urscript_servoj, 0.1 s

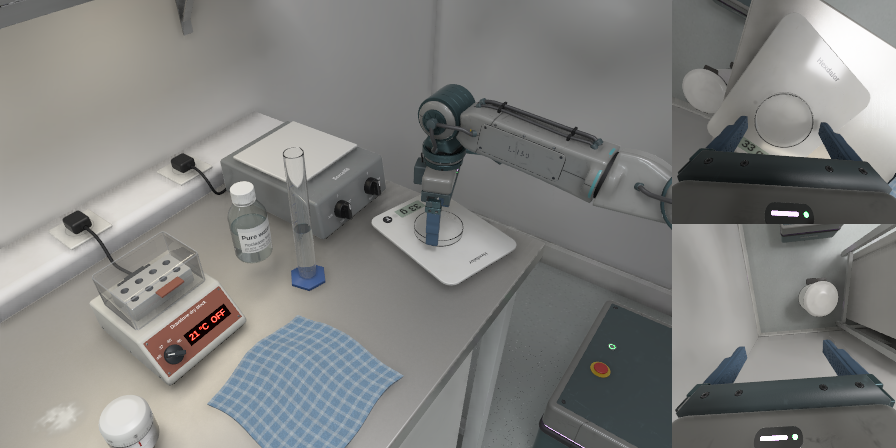R joints 48 0 68 0 -116 0, 725 -239 284, 0 0 -100, 0 100 0, 110. L joints 6 22 90 22 -96 20, 493 404 47, 0 0 -100, -35 94 0, 103. Torso joints 916. Camera 135 1076 649, 52 -58 -63, -77 -63 -5
servoj([0.8380, -0.0006, 1.1816, -0.0016, -2.0172, 0.0001]) # right
rq_move(0) # right
servoj([0.1055, 0.3886, 1.5622, 0.3901, -1.6671, 0.3516]) # left
rq_move(17) # left
set_torso([0.916])

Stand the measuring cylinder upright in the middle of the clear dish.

servoj([0.1295, 0.4628, 1.6667, 0.4616, -1.7577, 0.3829]) # left
